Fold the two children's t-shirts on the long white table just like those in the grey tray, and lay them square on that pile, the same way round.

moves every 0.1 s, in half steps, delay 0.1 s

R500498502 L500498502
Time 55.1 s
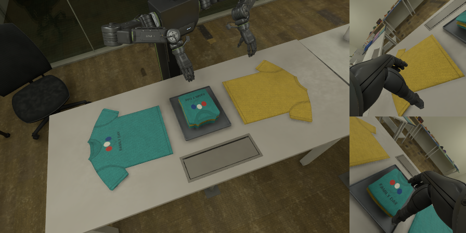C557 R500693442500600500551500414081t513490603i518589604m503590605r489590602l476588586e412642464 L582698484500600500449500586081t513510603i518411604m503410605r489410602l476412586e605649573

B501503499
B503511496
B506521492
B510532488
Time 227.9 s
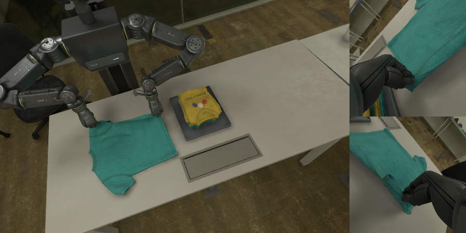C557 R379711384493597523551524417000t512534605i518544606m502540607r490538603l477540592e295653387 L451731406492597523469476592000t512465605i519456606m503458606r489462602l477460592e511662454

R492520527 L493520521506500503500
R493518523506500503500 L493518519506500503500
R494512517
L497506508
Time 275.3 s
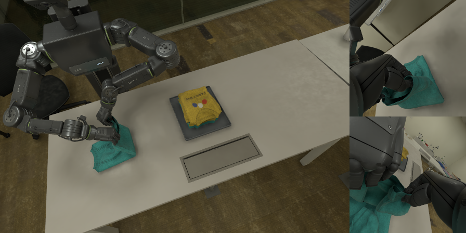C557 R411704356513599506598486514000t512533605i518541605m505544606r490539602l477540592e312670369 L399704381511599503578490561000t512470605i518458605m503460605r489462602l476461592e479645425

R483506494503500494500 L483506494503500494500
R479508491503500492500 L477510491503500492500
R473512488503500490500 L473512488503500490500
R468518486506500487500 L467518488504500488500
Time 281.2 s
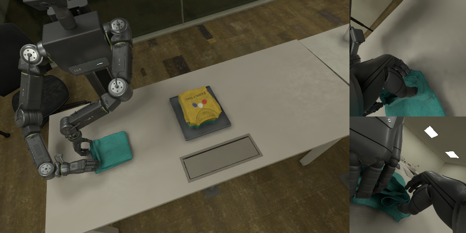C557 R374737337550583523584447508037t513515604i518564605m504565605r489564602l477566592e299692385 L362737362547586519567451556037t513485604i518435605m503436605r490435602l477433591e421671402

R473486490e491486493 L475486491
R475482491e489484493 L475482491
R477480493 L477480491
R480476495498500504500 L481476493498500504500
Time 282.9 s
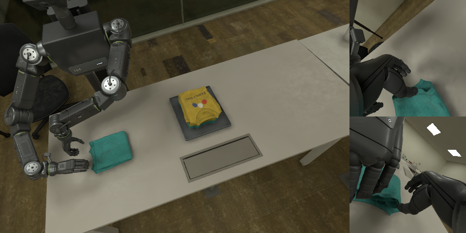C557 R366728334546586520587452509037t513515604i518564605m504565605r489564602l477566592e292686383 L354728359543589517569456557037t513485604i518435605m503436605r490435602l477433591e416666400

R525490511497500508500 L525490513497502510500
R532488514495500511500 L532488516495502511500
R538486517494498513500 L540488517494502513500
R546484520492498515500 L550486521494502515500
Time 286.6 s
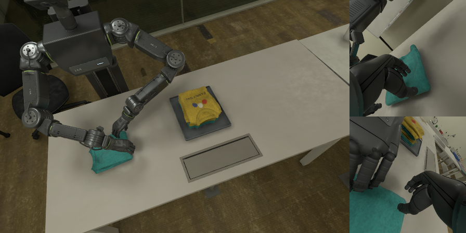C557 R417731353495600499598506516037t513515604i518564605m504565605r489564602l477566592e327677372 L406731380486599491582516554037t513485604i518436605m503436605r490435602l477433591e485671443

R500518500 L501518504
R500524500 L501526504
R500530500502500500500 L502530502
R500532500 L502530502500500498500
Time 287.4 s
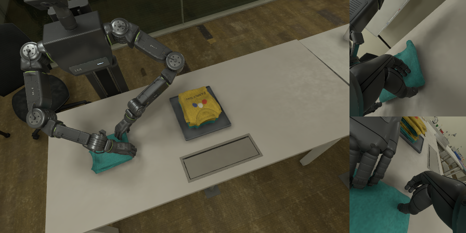C557 R417738353494600500599506516037t513515604i518564605m504565605r489564602l477566592e329681374 L407738381487599492582515554037t513485604i518436605m503436605r490435602l477433591e484674443

hold
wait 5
R498502502 L500502502
R498510502 L498510502
R498518502 L498518502
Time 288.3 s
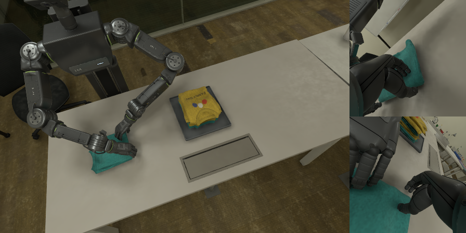C557 R417739353494600500598506516037t513515604i518564605m504565605r489564602l477566592e329681374 L407739381487599492582515554037t513485604i518436605m503436605r490435602l477433591e484674443

R498522502 L498522502
R498522502 L498522502
R498518502 L498518502
R498514500 L498516502
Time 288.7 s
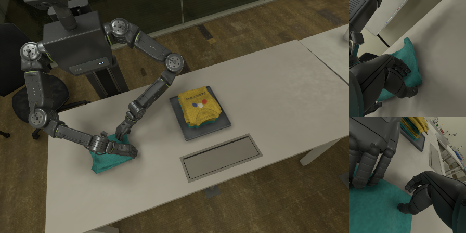C557 R417742353494600500598506516037t513515604i518564605m504565605r489564602l477566592e330682375 L407742381487599492582515554037t513485604i518436605m503436605r490435602l477433591e483676443

R498512500 L496512501
L496510499
R498506502 L498506500i500501500m500499500
R498504502
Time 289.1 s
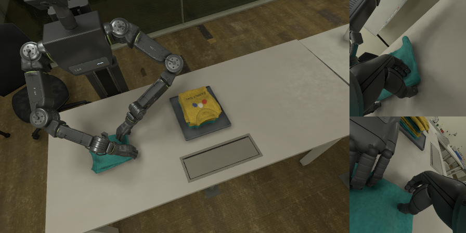C557 R417744353494600499598506516037t513514604i518564605m504565605r489564602l477566592e331683376 L407744381487599491582516554037t513486604i518436605m503437605r490435602l477433591e482677442

hold
Rt499500500 Lm500499501
Lt500500501
L498504500
Rt499500501
L498504500
hold
Lt499500500m500498501
hold
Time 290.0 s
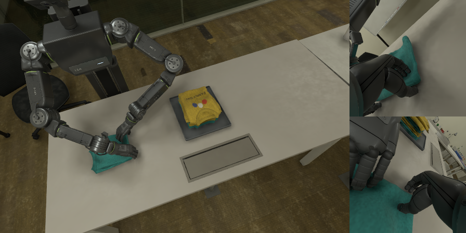C557 R417744353494600499598506516038t513514605i518564605m504565605r489564602l477566592e331683376 L407744381487599491582515555037t513486604i518436605m503436606r490435602l477433591e482677442

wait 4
Lt499500499
Rt499501499
Lm501498500
hold
hold
Ri500499500m500499500r500498500l500498500 Lt499499500i500502500m500501500r500501500l500503500
R496504499500500500500t500504500i500496500m500496500r500495500l500494500 Lt500496500i500505500m499505500r500505500l500506500
R492504499500500502500r500495500 L494502499l500506500
R490504499499500504500i500496500m500496500r500495500l500495500 L492502497t500496500i500505500m500505500r500505500l500506500
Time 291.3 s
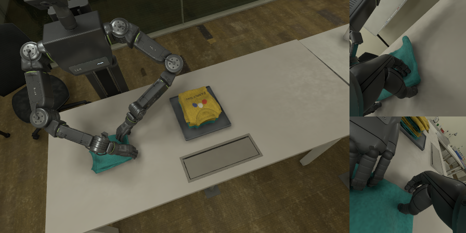C557 R417744353494600499598506516036t513515604i518563605m504563605r489562602l477564592e331683376 L407744380487599491582516554035t512485604i518437605m504437605r490436602l477436591e482677442

R490502499499500504500t499504500i500496500m500496500r500495500l500495500 L492502497t500497501i500505500m500505500r500505500l500505500
R490502501i500496500m500496500r500495500l500495500 L492504497t500497500i500505500m500505500r500505500l500505500
R490502501t499503500i500496500m500496500r500495500l500495500 L492504497t500496500i500505500m500505500r500505500l500505500
R490502501i500496500m500496500r500495500l500495500 L491502495t500495500i500505500m500505500r500505500l500505500
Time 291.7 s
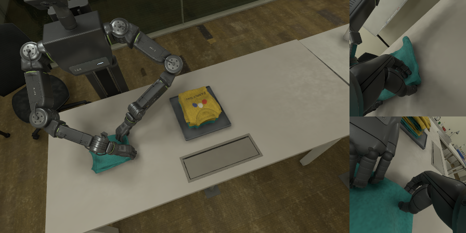C557 R416744352492600499598508516026t513519604i518558605m504558605r489556602l477557592e330683375 L405744380487599491582516554026t513481605i518442605m503442605r490443602l476443591e482677442

R488504498t499502500i500496500m500496500r500495500l500495500 L491502495i500505500m500505500r500505500l501505500
R488504498t500502501i500495500m500496500r500495500l500495500 L491504495t500495500i500505500m500505500r500505500l501505500
R488502498t500502501i500495500m500496500r500494500l500495500 L490504497t500495500i500505500m500505500r500505500l500505500
R488502500t499502501i500495500m500496500r500494500l500495500 L490504497t500494500i500506500m500505500r500505500l500504500
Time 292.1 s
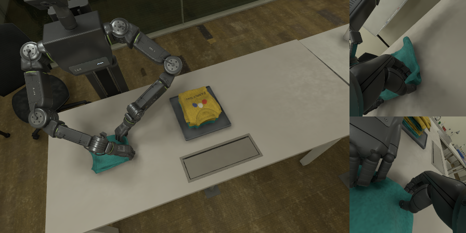C557 R415744352492600499598508516019t513523604i518554605m504554605r489551602l477551592e329683375 L404744379487599491582516554018t512478605i518448605m503448605r490449602l477449592e481678441

R488504500t499504500i500494500m500495500r500494500l500495500 L492502497t501493500i500506500m500505500r500505500l500505500
R488504498t500505500i500493500m500495500r500494499l500495500 L492504497t501495499i500506500m500505500r500505500l500505500
R490504499t500505500i500492499m500495500r500493499l500495500 L492504497t502496499i500507499m500505500r500505500l500505500
Rt500506500i500491499m500494500r500494499l501495500 L494504497t502497499i500507499m500505500r500505500l500505500
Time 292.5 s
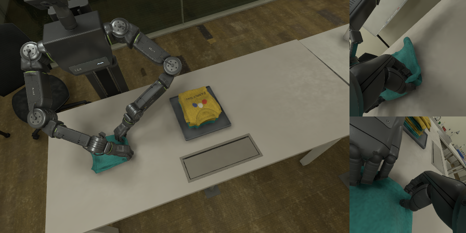C557 R413743352492600499598508516012t513525605i518550607m504549606r489544603l476545592e328683375 L403743378487599491582516554011t511477606i518453606m503452605r490455602l477455592e480678440

Rt500502499i499491498m500494499 Li500507498m500506500r500506500
Rt500502499i499496498m500493499 Lm500506500
R496504501m500493499l500499500 L500504502t502493499i499501499m500502499r500503499
Rm500493499 Lt503481495i499507497m500503497
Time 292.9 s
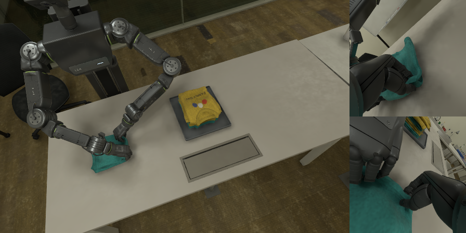C557 R413743352492600499598508516009t512524605i518546607m504545606r489539602l477540592e328683375 L402743378487599491582516554009t510479605i518458605m503457606r489460603l476460592e480678439

Rt501515496i499490496m500496497 Lt505468488i498514494m501507496
Rt503529489i498483492m500493495 L500504502500500500500t507459480i497520490m501510495
Rt505540480i498478488m501490493 Lm501510495r502506497
Rt506540480 Lt508461480i498521489m501510495
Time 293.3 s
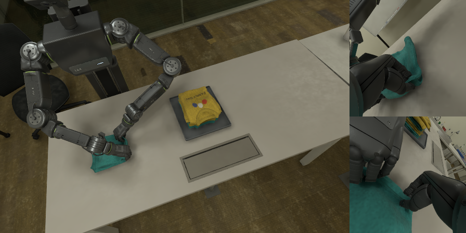C557 R413743352492600499598508516006t512523605i518541605m503542605r489539602l477540592e327683375 L403743378487599491583516554004t510475605i518458605m504458605r489459603l477460592e480678439

Li497521489m501511495
Lt508460479
Ri497477488 Li497522488r501505497
Rt506538480m502489494 Lm502511494
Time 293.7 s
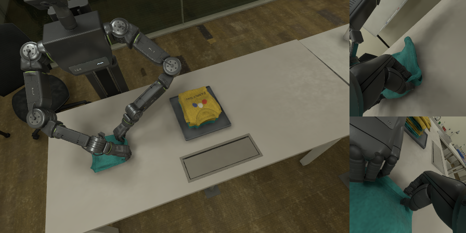C557 R413743352492600499598508516004t512526604i518543606m503542606r489540602l477540592e327683375 L403743378487599491583516554003t510474605i518459605m502459605r490460603l477460592e480678439

R498502500 L498502502
R496498498m502488494 L496498503
R494492497t506539480 L496494503
R494486497 L494488503
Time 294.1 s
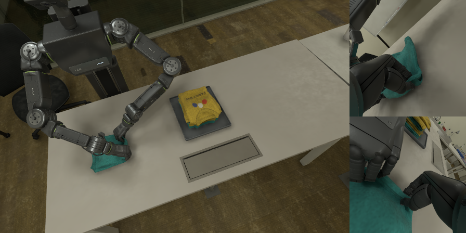C557 R413743352492600499598508516004t512526604i518542605m502542606r489540603l477540592e327682375 L402743378487599491583516554003t510474605i518459605m503459605r490460602l477460592e480678439

R492482497m501487493 L494482501
R492476497 L492476501
R490470499 L490472499
R488464498 L488464498
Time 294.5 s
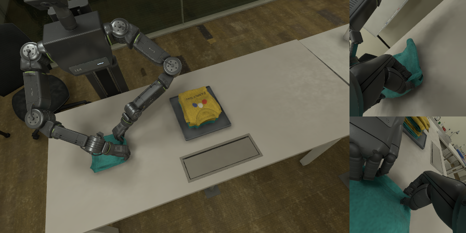C557 R412741351492600499598508516003t512527605i518542605m503543607r489540603l477540592e326682374 L402741378487599491583516554002t510474605i518459605m503459605r490460602l477460592e480678439

R486458496 L486458498
R484452496 L484452496
R483446494 L480448495
R479442493 L479442493
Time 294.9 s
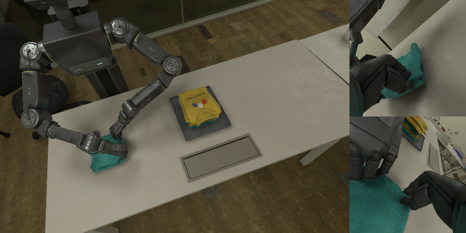C557 R410735351492600499598508516003t512527605i518542605m503543607r489540603l477540592e323679373 L400735377487599491583516554002t510474605i518459605m503459605r490460602l477460592e481676438

R475436493 L475438493
R471434492 L471434492
R469432490 L469432492
R467432490 L467432490
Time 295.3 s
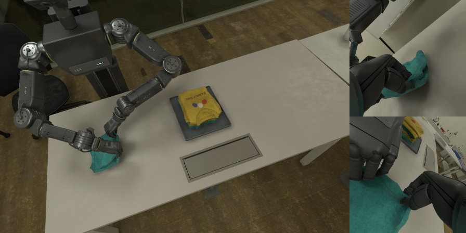C557 R406725349492600499598508516003t512527605i518542605m503543607r489540603l477540592e319675371 L396725376487599491583516554002t510474605i518459605m503459605r490460602l477460592e480673435

R467432488e473464488 L465434489
R465436489 L463436489
R463440487 L463442489
R465446489 L463446489
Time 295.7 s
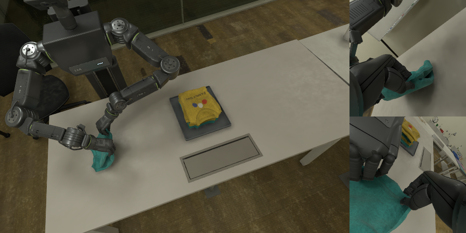C557 R401714347492600499598508516003t512527605i518542605m503543607r489540603l477540592e314670369 L391714373487599491583515554002t510474605i518459605m503459605r490460602l477460592e478670430

R465452487 L465452489r501504498
R469458490 L467456490
R471464490 L471462492
R475468493 L475468493e481482473
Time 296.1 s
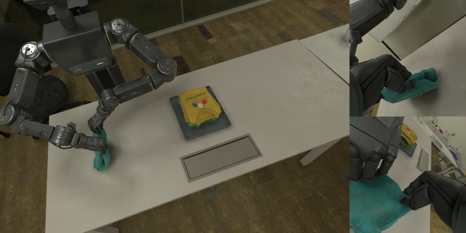C557 R396706345492600499598508516003t512527605i518542605m503543607r489540603l477540592e309666369 L385706371487599491583515554002t510474605i518459605m503459605r490460602l477460592e475667425

R477472493 L479474493
R480478495e488480496 L480478495
R484482496e488476496 L484482496
R486484496e490478497 L486484498
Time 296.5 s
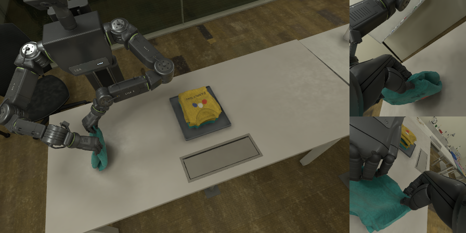C557 R392702343492600499598508516003t512527605i518542605m503543607r489540603l477540592e306664368 L382702370487599491583515554002t510474605i518459605m503459605r490460602l477460592e472665421

R490488499e492480497 L490488499
R494492501
hold
hold
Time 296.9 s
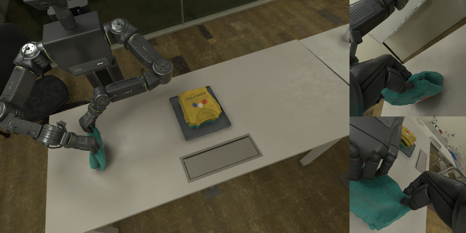C557 R390700343492600499598508516003t512527605i518542605m503543607r489540603l477540592e304660368 L380700369487599491583515554002t510474605i518459605m503459605r490460602l477460592e471664419

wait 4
L501500504
hold
hold
hold
L500498502
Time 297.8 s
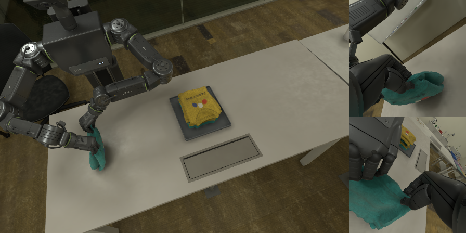C557 R390700343492600499598508516003t512527605i518542606m503543607r489540603l477540592e304660368 L380700369487599491583516554002t510474605i518459605m503459605r490460602l477460592e471664420

R500492502e504496499 L500492502e498494500
R500480502e504482499 L500480502e498480500
R500464502e504466499 L500464502e500464500
R500446502e504452499 L499446504e500450498
R500434502e504444499 L499436504e500444498
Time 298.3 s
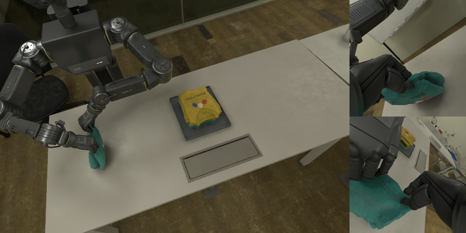C557 R390697342492600499598508516003t512527605i518542606m503543607r489540603l477540592e304658368 L380697369487599491583516554002t510474605i518459605m503459605r490460602l477460592e471661419

R500432502e504442499 L500432502e500440498
R500438502e504442499 L500438502e500442498
R500446502e504448499 L500446502e498448500
R500446502e504448499 L499448504e500448500
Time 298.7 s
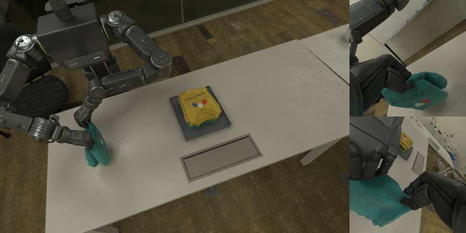C557 R390687343492600499598508516003t512527605i518542606m503543607r489540603l477540592e304648368 L380687369487599491583516554002t510474605i518459605m503459605r490460602l477460592e471652419

R500448502e504450499 L499448504e500450500
R500450502e504452499 L499450504e500450500
R500450502e504452499 L500450502e498452500
R500450502e504450501 L500450502e498450500
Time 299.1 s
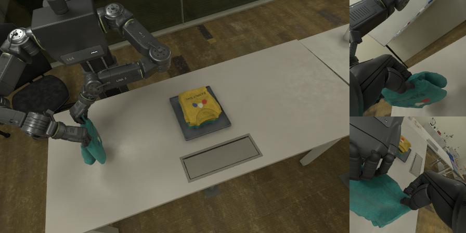C557 R390678342492600499598508516003t512527605i518542606m503543607r489540603l477540592e304640368 L380679369487599491583516554002t510474605i518459605m503459605r490460602l477460592e471644419

R500456502e504450501 L500456502e498452502
R499468504e504462501 L499468504e500464502
L499484504
hold
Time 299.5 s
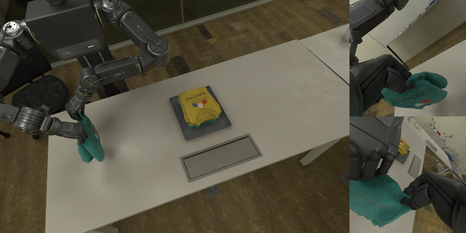C557 R390671342492600499598508516003t512527605i518542606m503543607r489540603l477540592e304632368 L380672369487599491583516554002t510474605i518459605m503459605r490460602l477460592e471636419

hold
hold
R500498502
hold
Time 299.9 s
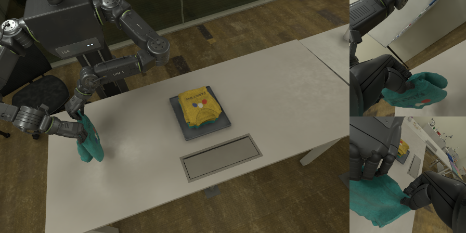C557 R390671342492600499598508516003t512527605i518542606m503543607r489540603l477540592e304631368 L380671369487599491583516554002t510474605i518459605m503459605r490460602l477460592e471635419

hold
hold
B499502499
B498507496
